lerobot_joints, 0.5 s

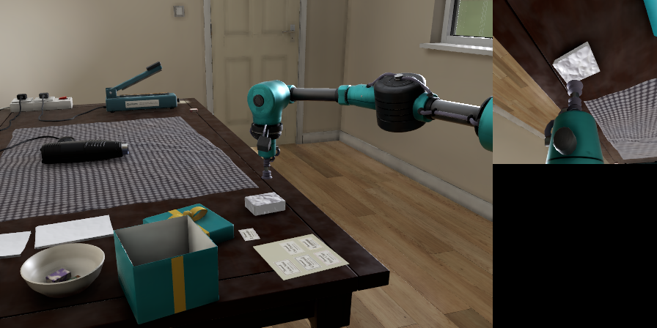R joints 125 34 -107 27 -75 86 -133, 617 -341 76, 0 0 -100, 82 58 -1, 40. Torso joints 327. Camera 191 562 441, 44 -84 -32, -88 -47 -1
{"j1.pos": 124.8, "j2.pos": 33.6, "j3.pos": -107.4, "j4.pos": 27.2, "j5.pos": -75.1, "j6.pos": 85.5, "j7.pos": -132.6, "grip.pos": 100, "t1.pos": 327.5}

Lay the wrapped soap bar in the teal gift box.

{"j1.pos": 123.8, "j2.pos": 33.7, "j3.pos": -107.1, "j4.pos": 27.2, "j5.pos": -74.9, "j6.pos": 84.6, "j7.pos": -132.5, "grip.pos": 100, "t1.pos": 327.5}
